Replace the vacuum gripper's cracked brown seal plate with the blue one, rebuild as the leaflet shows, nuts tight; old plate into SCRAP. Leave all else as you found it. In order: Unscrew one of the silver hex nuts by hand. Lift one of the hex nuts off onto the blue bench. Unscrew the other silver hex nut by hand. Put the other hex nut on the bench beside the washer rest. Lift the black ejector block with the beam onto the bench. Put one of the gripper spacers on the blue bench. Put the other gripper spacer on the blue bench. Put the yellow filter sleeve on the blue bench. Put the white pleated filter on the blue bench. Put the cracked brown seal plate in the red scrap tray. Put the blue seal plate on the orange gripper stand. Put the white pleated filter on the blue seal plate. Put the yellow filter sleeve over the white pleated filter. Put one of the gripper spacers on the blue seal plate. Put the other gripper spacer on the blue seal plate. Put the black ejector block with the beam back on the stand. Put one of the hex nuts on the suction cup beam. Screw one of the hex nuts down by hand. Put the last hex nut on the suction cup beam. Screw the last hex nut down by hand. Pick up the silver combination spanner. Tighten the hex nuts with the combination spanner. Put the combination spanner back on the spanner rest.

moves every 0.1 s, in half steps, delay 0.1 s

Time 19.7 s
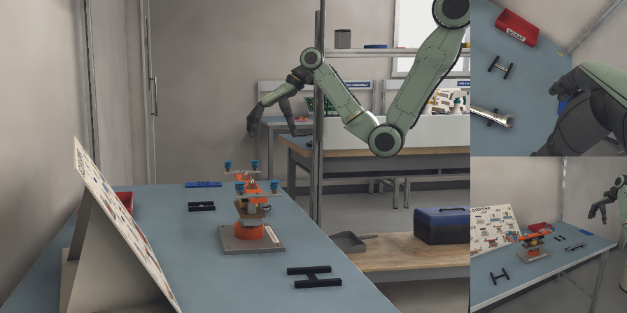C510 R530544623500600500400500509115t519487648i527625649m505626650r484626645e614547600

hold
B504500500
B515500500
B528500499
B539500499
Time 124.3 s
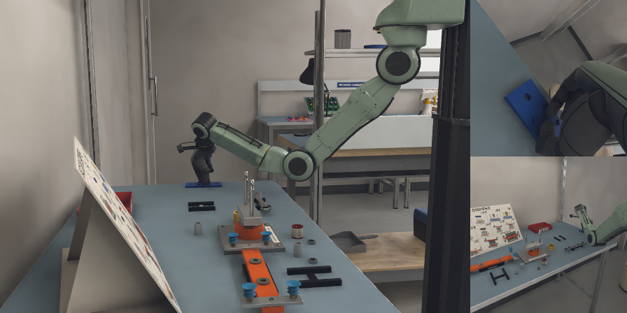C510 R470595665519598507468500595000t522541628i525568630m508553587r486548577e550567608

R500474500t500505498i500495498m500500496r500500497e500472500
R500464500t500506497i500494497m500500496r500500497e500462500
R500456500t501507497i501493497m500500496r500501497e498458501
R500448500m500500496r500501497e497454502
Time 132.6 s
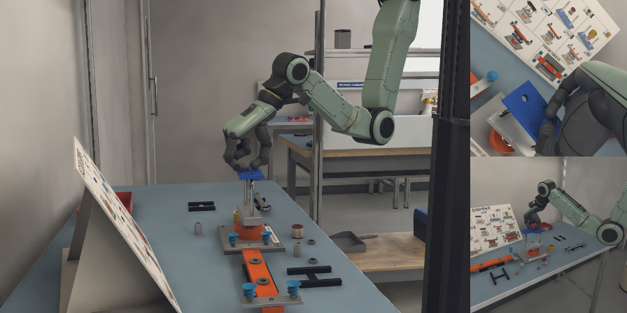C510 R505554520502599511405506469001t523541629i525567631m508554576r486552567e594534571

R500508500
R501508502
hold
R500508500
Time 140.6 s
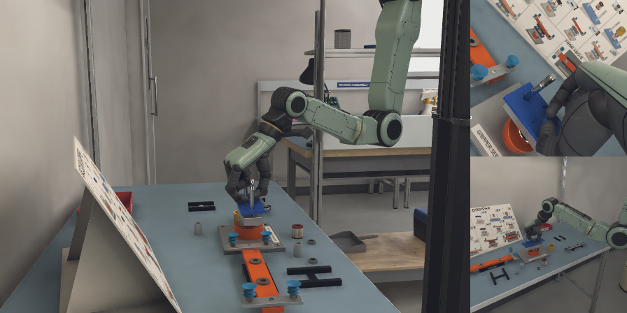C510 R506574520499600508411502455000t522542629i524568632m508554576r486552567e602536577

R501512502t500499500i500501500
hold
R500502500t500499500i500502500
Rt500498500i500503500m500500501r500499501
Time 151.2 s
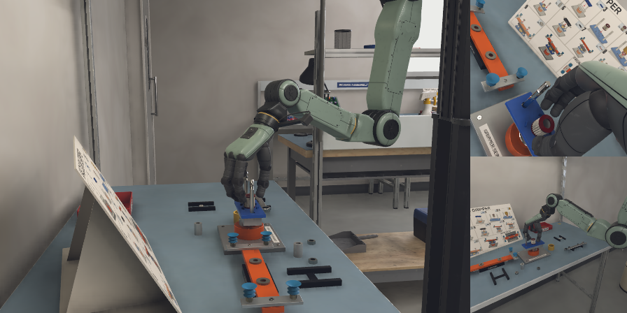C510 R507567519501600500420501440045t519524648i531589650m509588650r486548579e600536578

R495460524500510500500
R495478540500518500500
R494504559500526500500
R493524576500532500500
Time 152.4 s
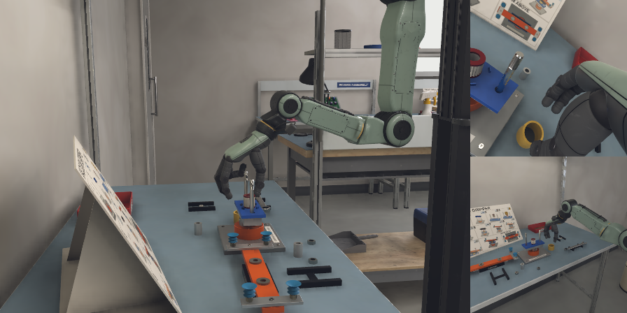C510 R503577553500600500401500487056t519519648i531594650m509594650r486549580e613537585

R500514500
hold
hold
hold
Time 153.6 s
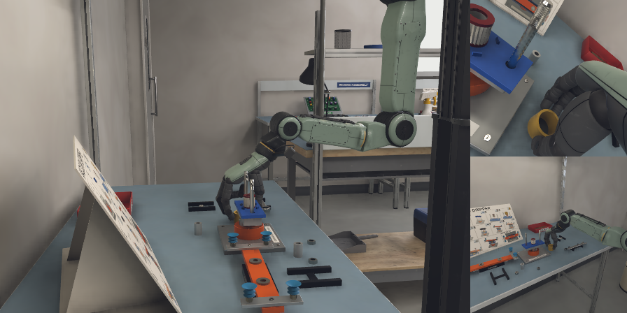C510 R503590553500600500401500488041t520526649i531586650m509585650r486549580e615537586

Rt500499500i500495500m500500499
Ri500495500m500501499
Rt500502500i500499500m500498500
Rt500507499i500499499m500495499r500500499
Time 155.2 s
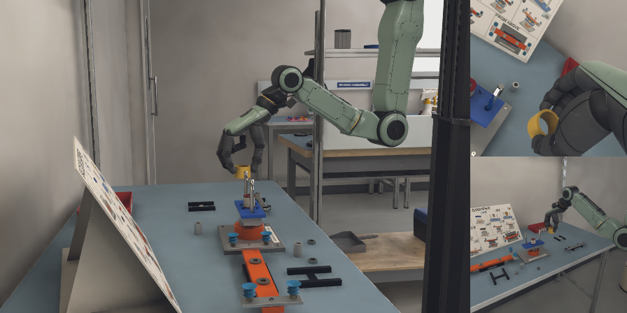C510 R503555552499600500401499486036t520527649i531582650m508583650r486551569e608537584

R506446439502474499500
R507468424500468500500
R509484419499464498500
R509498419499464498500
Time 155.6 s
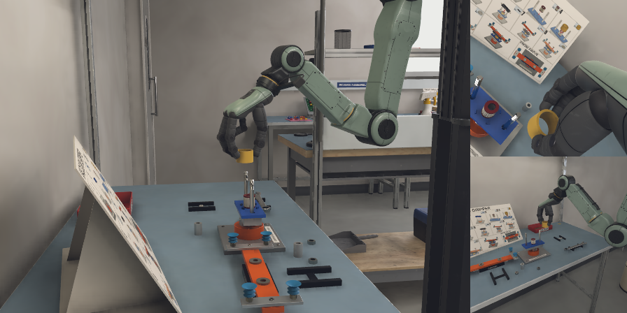C510 R505545538499600500406500466036t520527649i531582650m508583650r486551568e599536580

R508510422500466500500
R507528432500470500500
R506544446497476499500
R503554466497484499500
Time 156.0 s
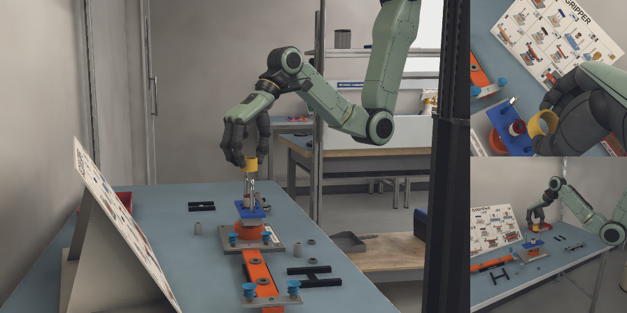C510 R507549522500600501417501444036t520527649i531582650m508583650r486551568e595535576

R503556485
R501544495498498501500
R502528499
R501514502
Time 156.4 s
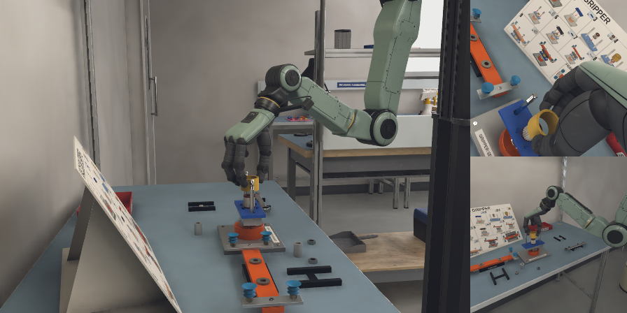C510 R507559519500600501420500440036t520527649i531582650m508583650r486551568e598535577

hold
R500500500
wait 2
R497502499
R496504498
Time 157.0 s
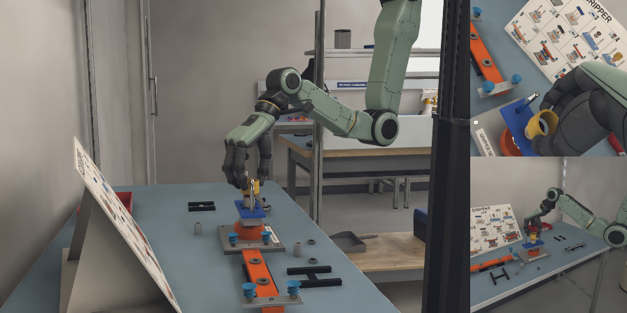C510 R507560519500600500420500440036t520527649i531582650m508583650r486551568e599535577

R496508498
R497512499
R501516502
R501520502
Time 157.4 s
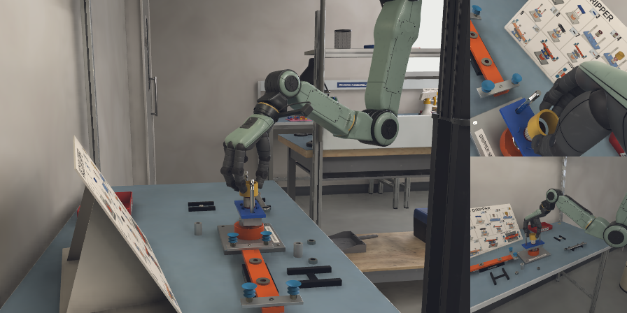C510 R506562518500600500420500440036t520527649i531582650m508583650r486551568e599535577

R500524500t499510498r500501500
R500526500t499508499i499497499m500496499
R500522500502498499500t500503500i500499500m500499500r500500499
R500514500t501500500i500501500m500501500r500499500
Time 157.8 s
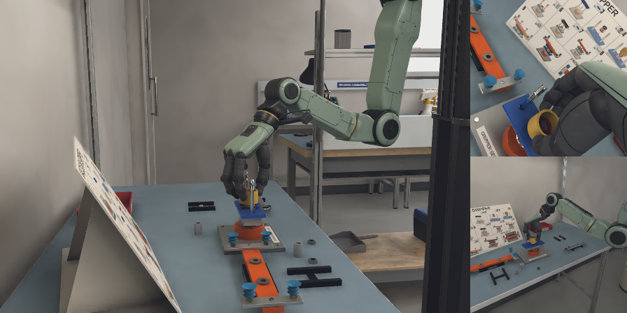C510 R507567518500600500420500440036t519527649i531582650m508583650r486552568e601536578

R500506500t501500500
Rt500499500i500501500m500501500
Ri500501500m500501500
Rt500497500i500503500m500503500
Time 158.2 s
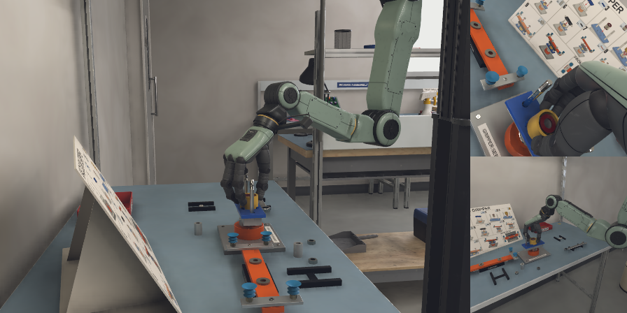C510 R507569518500600501421501439040t520525649i531583650m508584650r486551568e601536578

Rt500494500i500508500m500507500r500499504
Rt500493500i500510500m500508500r500499506
Rt500496500r500497508
Rr500499507
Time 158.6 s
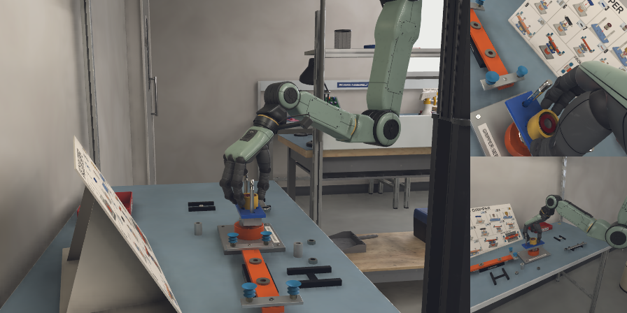C510 R507569518500600501421501439052t520520649i531590650m508591650r486550571e601536578

R500498500r500499505
R500490500r500500503
R500480500t500504500i500498500m500497500r500500502
R500462500t500507500i500494500m500494500
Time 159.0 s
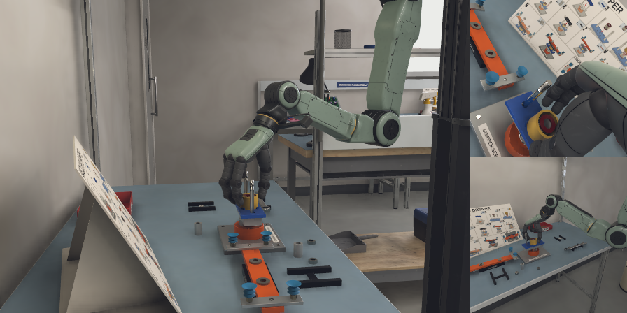C510 R507568519500600501421501439056t520518649i531594650m508593650r486548578e600536578

R502444496500502500500t500510500i500491500m500491500
R510432490500506500500t500505500i500494500m500494500
R519430480500512500500t500504500i500494500m500494500
R534442467500520500500t500500499i500498499m500498499
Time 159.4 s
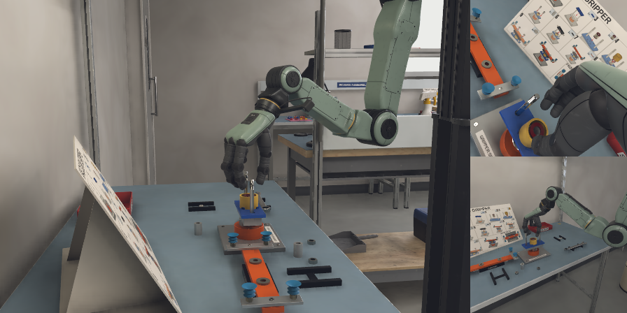C510 R508557518500600501419500441040t520527649i531586650m508585650r486548579e598535576

R547460453500526500500t500505499i499496499m500497499r500500499
R555480443500530500500t500501500i500498500m500499500r500500501
R560498440500534500500i500501500r500500501
R562516439499534498500t500503499i500499500m500497499r500500499
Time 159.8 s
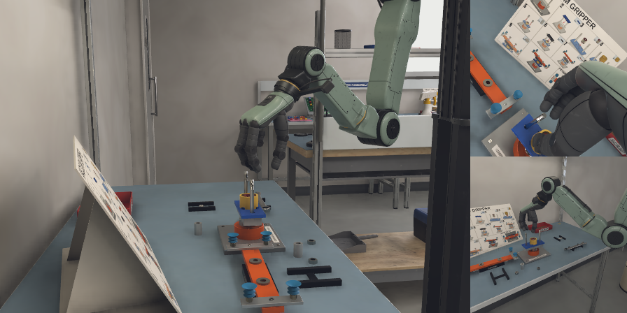C510 R517548508499600500410500457033t520530648i531582649m508582650r486548579e599535572

R558532441499532498500t500501500i500499500m500500499r501500500
R549552449499528498500t500503500i500499500m500499500r500500499
R539570459500522500500t500505500i500498500m500498500r500500498
R524586474500514500500t500499500i500500501m500501500r500500501
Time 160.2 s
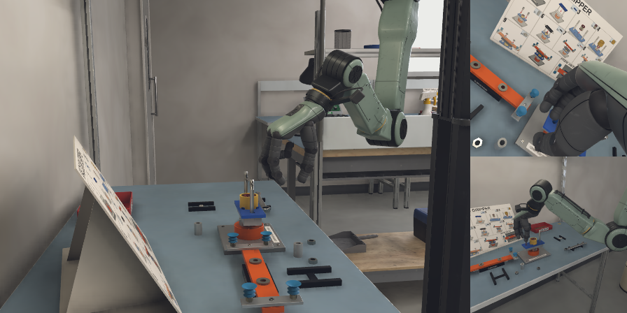C510 R530555496500600500402500481031t520531648i531581650m508581649r487548579e603535569

R512592489t500498500m500502500r500500501
R503584498i500501500
R501568502497500499500
R499546503
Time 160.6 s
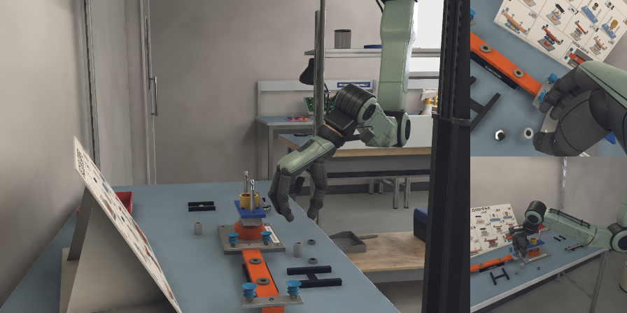C510 R533573492500600501401500488032t520531648i531581650m508582649r487548580e606536571

R499528503
R500512500
hold
hold
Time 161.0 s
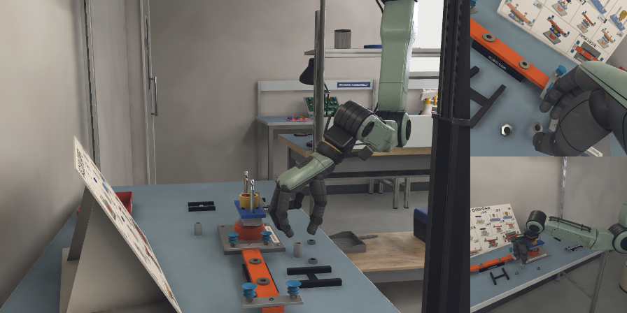C510 R533581492500600500401500488032t520531648i531582650m508582649r487548580e607536573

hold
R498510501
R498520501t500501500i500498500m500499500
R500532500t500505500i500495500m500496500
R500538500
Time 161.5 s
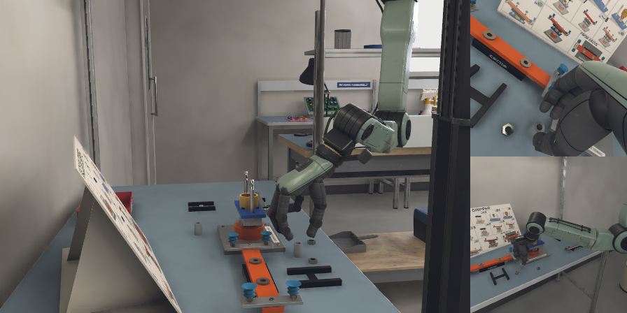C510 R533583492500600500401500488032t520531648i531581650m508582649r487548580e607536573

R501534502i500495500m500496500
R500522500t500503500i500495500m500496500
R500510500t500503500i500495500m500496500
Rt500503500i500495500m500496500
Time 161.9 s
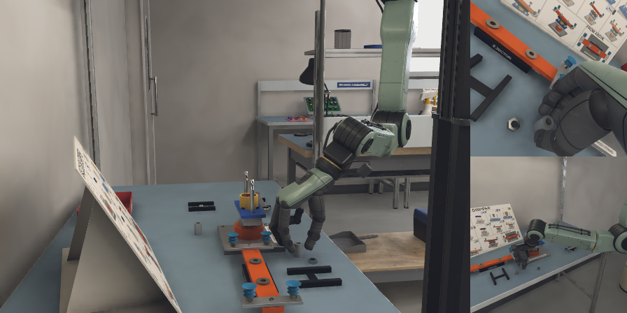C510 R533590492500600500401500488021t520536648i531575650m508577649r487548580e608536574

Rt500504500i500495500m500496500
Rt499504500i500495500m500496500
Rt499501500i500494500m500496500
Rt500502499i500499499m500500499
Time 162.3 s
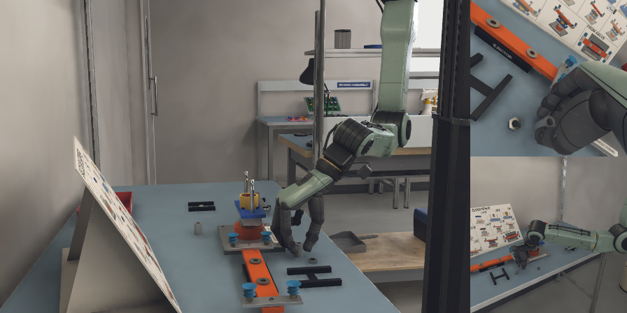C510 R533590492500600500401500488013t520539649i531569650m508572650r487548580e608536574

Rt501506498i499498499m500498499r500500498
Rt501511497i499498498m500497498r500500496
R500498500
R500492500i499496499m500495498r500500496
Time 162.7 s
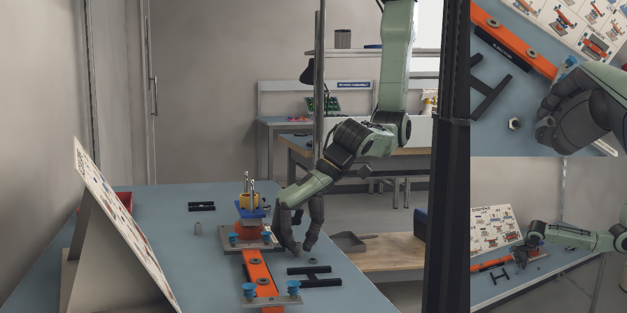C510 R533590492500600500401500488011t520540648i531568650m508572650r487548578e608536574

R500482500i499496499r500500497
R500466500r500500497
R498448501r500501497
R493430504
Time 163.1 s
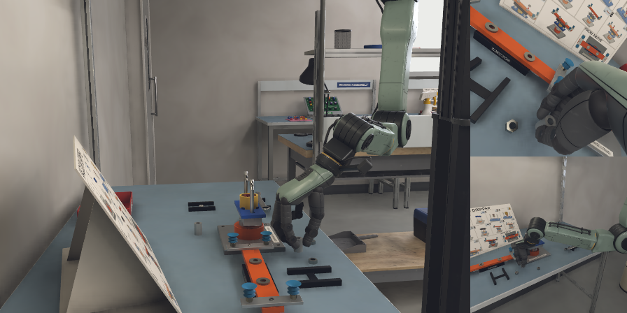C510 R533586492500600499401500488010t520541648i531568650m508572649r487548573e608536574

R484414509r500501497
R472406516
R463406524r500501497
R452410530
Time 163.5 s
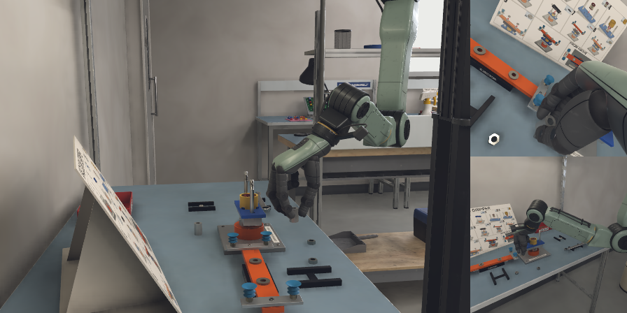C510 R530568494500600499401500488010t520541648i531568650m508572649r487550570e605536571

R444414535
R440418537r500501499
R445424536
R453436531
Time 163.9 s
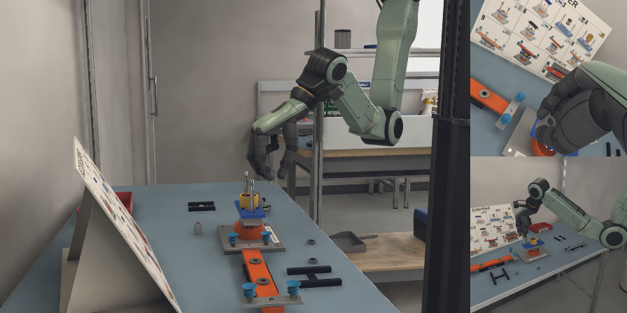C510 R518549501500600499401500487010t520541648i531568650m508572649r487551568e598534566

R461454525
R472484516
R483508510
R493520504
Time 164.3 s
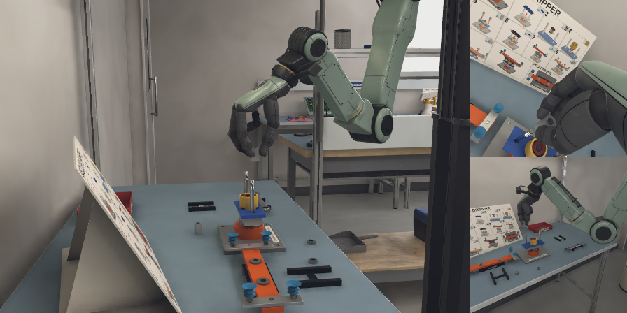C510 R509539507500600499401500487010t520541648i531568650m508572649r487551567e590531563

R499520503
R501514502
hold
hold
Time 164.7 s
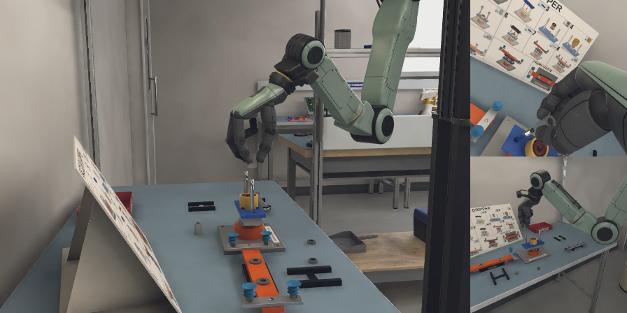C510 R509543507500600500401500488010t520541648i531568650m508572649r487551567e592532565

hold
R500504500
R499510498
R499518498
R499524498
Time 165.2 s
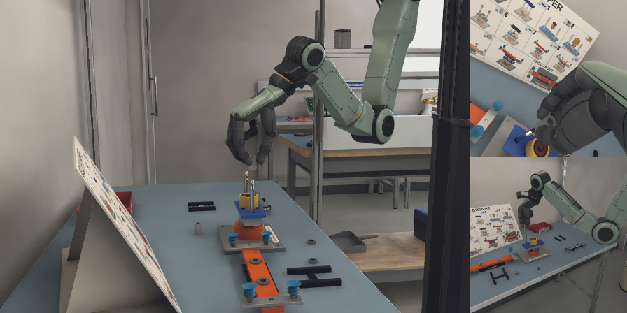C510 R508544507500600500401500488010t520541648i531568650m508572649r487551567e592532565

R499520498501500502500
R501514497
R502512499
R500514500
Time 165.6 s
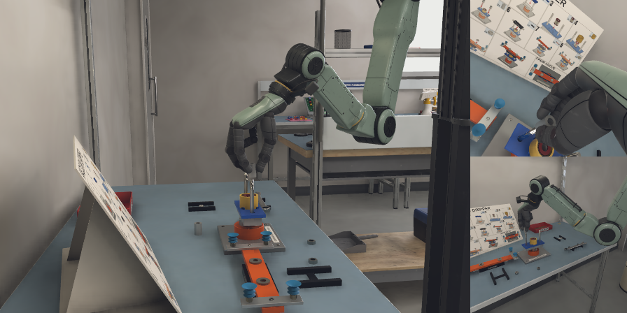C510 R508549507500600500401500488010t520541648i531568650m508572649r487551567e594533566

R500518500
R500524500
R500534500
R501544502
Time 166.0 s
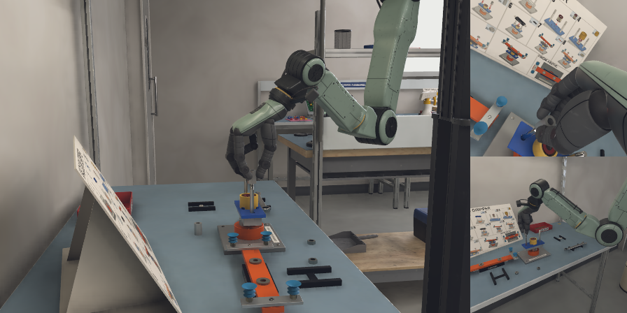C510 R508553507500600500401500488010t520541648i531568650m508572649r487551567e595533567

R500548500
R500550500
R500542500
R500534500500500500500t501506498i500498499
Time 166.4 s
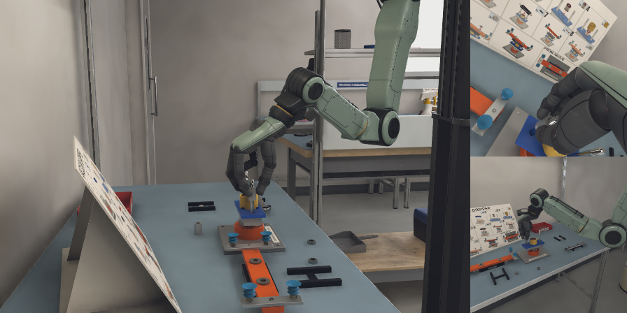C510 R508563507500600500401500488010t520541648i531568650m508572649r487551567e598534570

R501524502t500502500i500499500m500498500
R501514502t500499500i500501500m500501500
R500506500
R500502500t500499500i500501500m500501500
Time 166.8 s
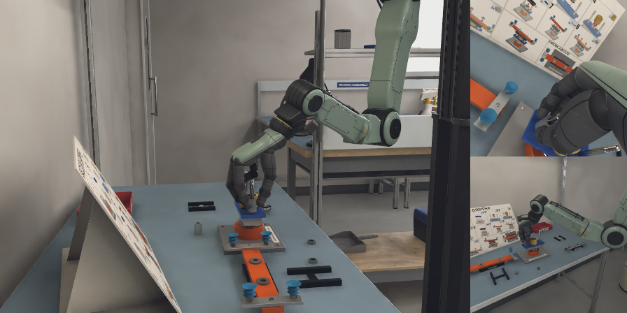C510 R508569507500600501401500488011t520540649i531568650m508573650r487551567e599535571

Ri500501500m500501500
Rt500497500i500504500m500503500
Rt500493500i500509500m500508500r500499503
Rt500492500i500511500m500508500r500497507
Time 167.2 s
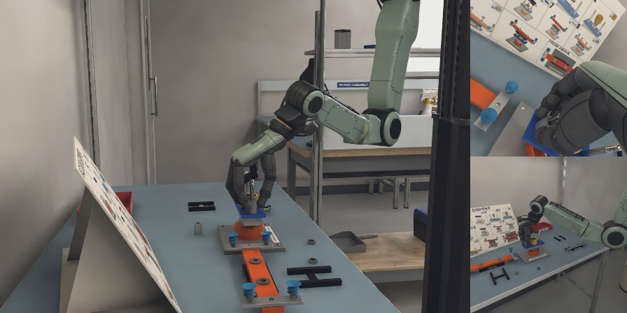C510 R508569507500600500401500488015t520538649i531570650m508575650r487551567e599535571

Rm500505500r500497508
Rr500498507
R500498500i500502500r500500505
R500490500r500500504
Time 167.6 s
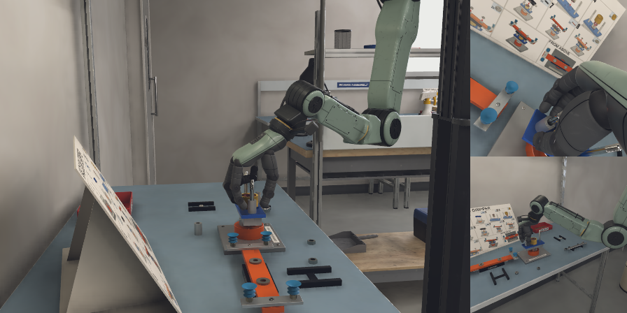C510 R508569507500600500401500488031t520531648i531581650m508582650r487548576e599535571

R500476500
R498456501r500500501
R495440503
R485434511
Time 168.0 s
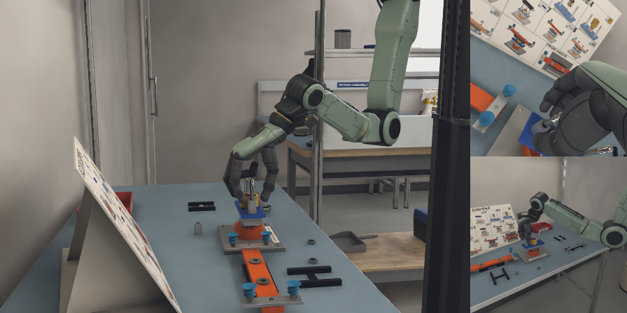C510 R508564507500600500401500488032t520530648i531582650m508582650r487548579e598534570

R473438520
R454460533
R439484542
R426508552
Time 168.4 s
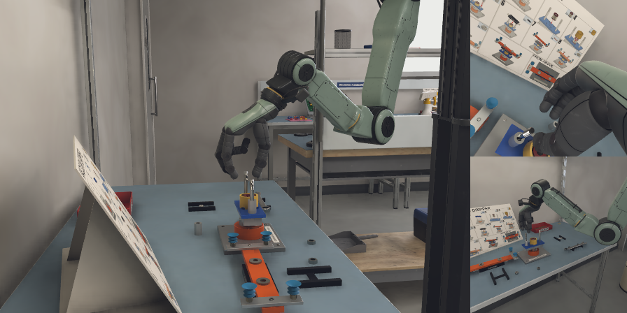C510 R502551511500600500401500488032t520530649i531582650m508582650r487548579e592533567

R420526557
R422542556
R427554554
R443570542
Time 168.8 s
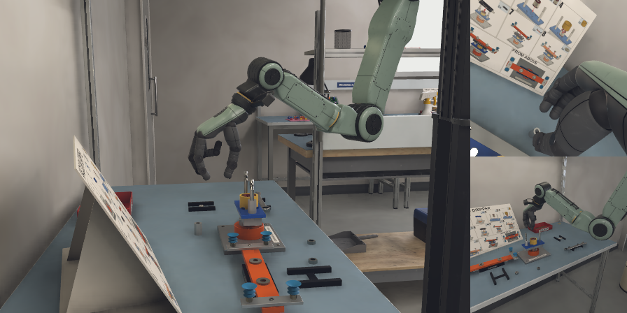C510 R485556523501600500401501487032t520530649i531582650m508582650r487548579e584531569

R460580530
R478580517
R491572508
R500552500
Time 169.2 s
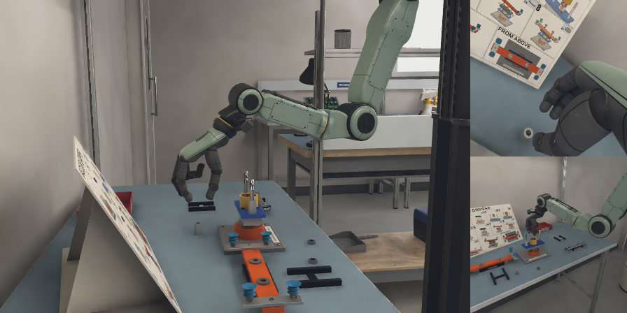C510 R475572530501600500401501487032t520530649i531582650m508582650r487548579e582531572

R502532499
R502516499498500501500
hold
hold
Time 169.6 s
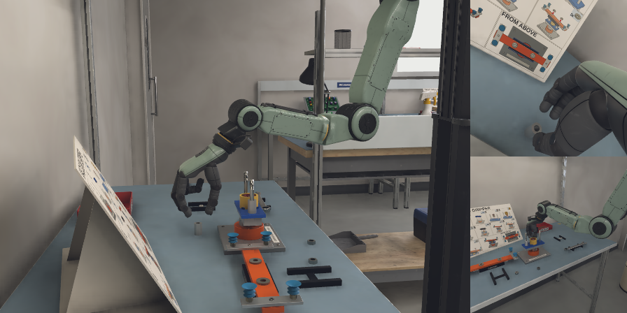C510 R475580530500600500401500488032t520530649i531582650m508582650r487548579e583531572

hold
R502510499
R502520499t500501500i500499500m500498500
R502532499t500505500i500495500m500495500
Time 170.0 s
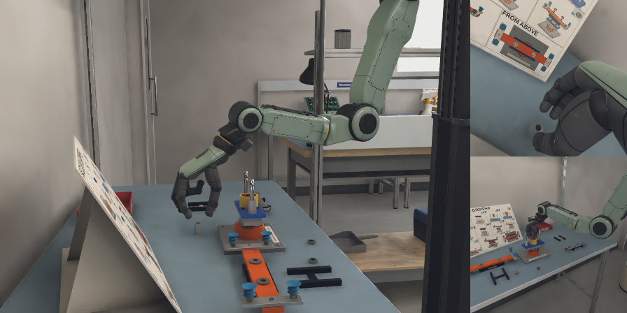C510 R475582530500600500401500488032t520530649i531582650m508582650r487548579e583531572

R499540498
R500536500i500495500m500495500
R500522500t500504500i500495500m500495500
Ri500495500m500495500
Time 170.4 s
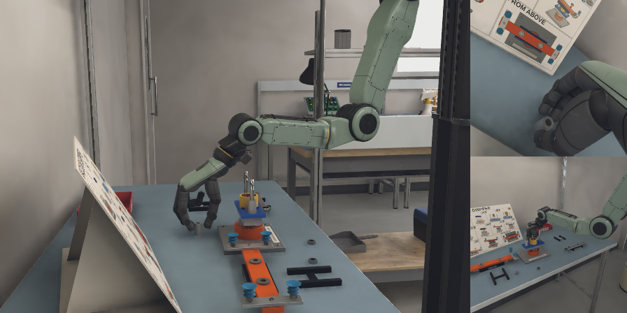C510 R475589530500600500401500488022t520535649i531576650m508576650r487548579e584531572

Rt500504500i500495500m500495500
Rt499504500i500495500m500495500
R500500500t499504500i500495500m500495500
Rt499499500i500495500m500500499
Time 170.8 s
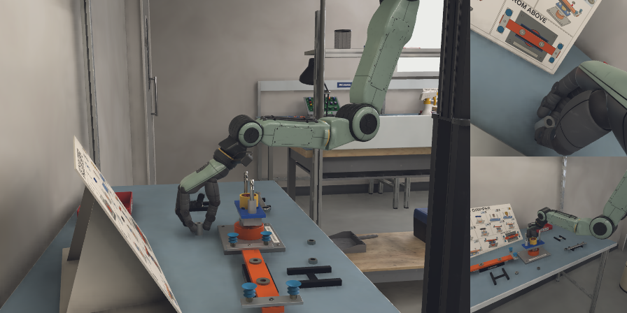C510 R475590530500600500401500488013t520538649i531570650m508571651r487548579e584531572

Ri500494500
Rt500503499i499499499m500497499
Rt501509498i499499499m500495499r500500499
Rt501511498m500494499r500500496
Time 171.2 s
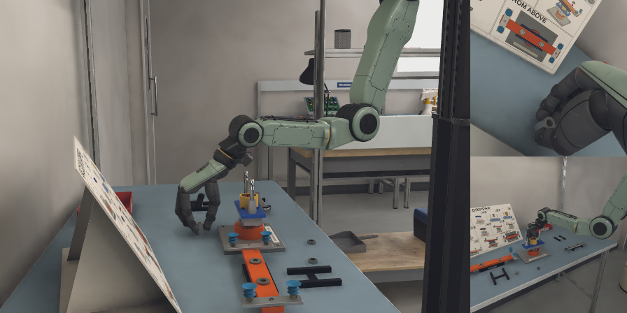C510 R475590530500600500401500488012t519537649i531566650m508570650r487548579e584531572

R500492500i499498499
R500482500t500508498i499497499m499495498r500500496
R503466501r500500497
R507452500r500500497
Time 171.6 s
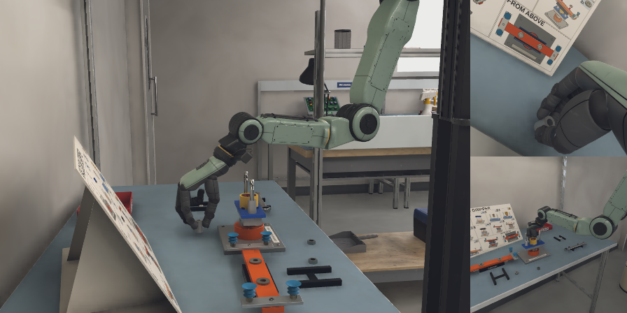C510 R475587530500600500401500488010t520540649i530568650m508570651r487548575e584531572

R516432500t500508498m500494498r500501497
R530418499t500509498i500496499r500501497
R544412500t500510497i499495498m500494497r500501497
R556412500t500511497m500493497r500501497
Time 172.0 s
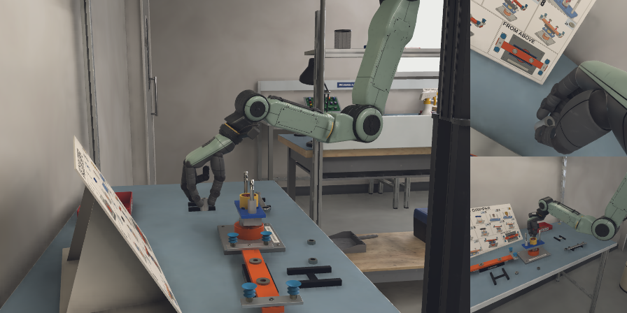C510 R480572530499600499401499488010t520540649i531567650m508570651r487549571e586532573

R562412499
R564414500r500501498
R563416501r500502499
R557418499
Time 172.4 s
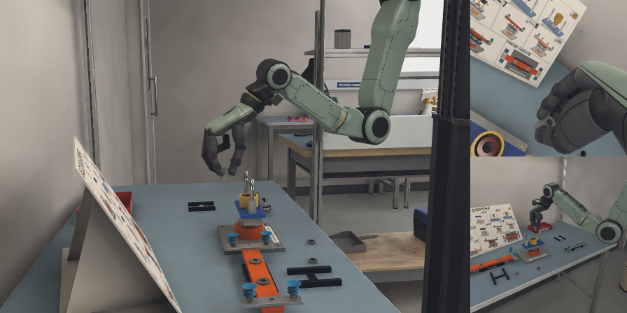C510 R494552530499600499401499488009t520540649i530567650m509570650r487550568e592534574

R548432500
R539452500
R528482500
R516506500
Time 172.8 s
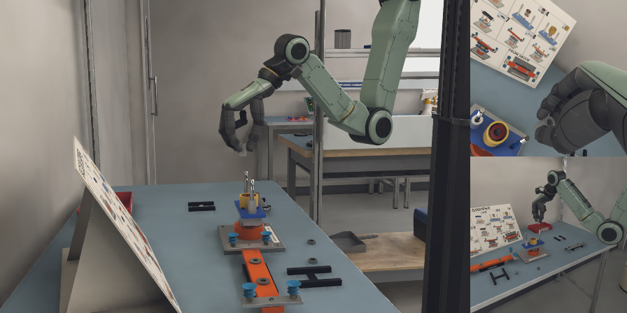C510 R504539530499600499401499488009t520540649i530567650m509570650r487552568e593534573

R507520500
R503522501
hold
R500504500
